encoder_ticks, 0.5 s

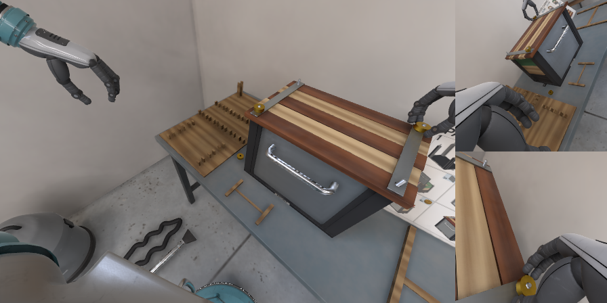R joints 115 54 -94 87 84 -63 23, 628 -305 296, 0 -1 -100, 97 22 0, 36, tips 16 22 124, 24 72 125, 6 73 125. L joints 115 93 -78 102 118 -86 -36, 405 439 342, 1 0 -100, -64 77 0, 38, tips 15 -20 124, 24 -73 125, 6 -73 125. Torso joints 233. Base. Head 20 49. Camera 172 27 557, 62 23 -75, 35 -94 0
3355,2663,980,3038,3002,1328,2305,36,16,22,124,24,72,125,6,73,125,3359,3107,1163,3205,3390,1067,1638,38,15,-20,124,24,-73,125,6,-73,125,233,0,0,2048,2278,2602

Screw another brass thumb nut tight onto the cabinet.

3355,2664,981,3036,3003,1328,2302,38,14,20,124,24,73,125,6,74,125,3360,3107,1164,3205,3390,1067,1639,38,15,-20,124,24,-73,125,6,-74,125,233,0,0,2049,2277,2602
